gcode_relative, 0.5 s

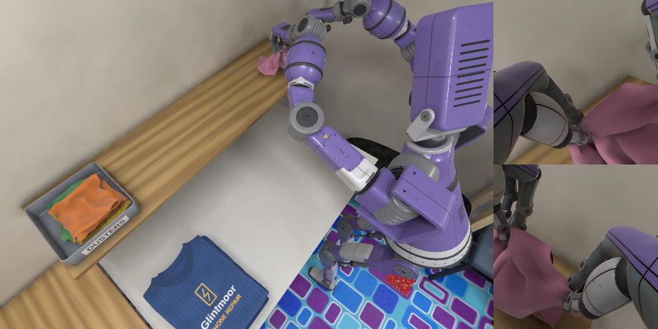R 625 -247 1247, 28 17 -95, 94 16 30, 0, tips 16 37 125, 22 51 126, 5 51 126, -13 47 121. L 655 -128 1250, 28 -19 -94, -92 24 -32, 0, tips 15 -40 126, 22 -52 126, 5 -51 126, -13 -47 122. Base. Camera 168 660 1826, 35 -43 -83, -77 -64 0

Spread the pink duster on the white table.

T1 G91 G1 X-6.5 Y-5.4 Z23.0 A-0.6 B-1.9 C-0.7 S0.0
T2 G91 G1 X-13.2 Y8.6 Z22.6 A-0.2 B-1.2 C1.5 S0.0
